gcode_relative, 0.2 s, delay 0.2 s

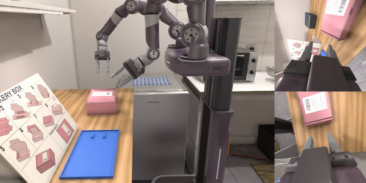R 529 -195 1069, -1 41 -91, 100 4 0, 51. L 416 107 1087, 81 5 -59, -59 -3 -81, 50. Base. Camera 328 1149 1378, -1 -95 -32, -100 2 -1

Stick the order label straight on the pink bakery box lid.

M2
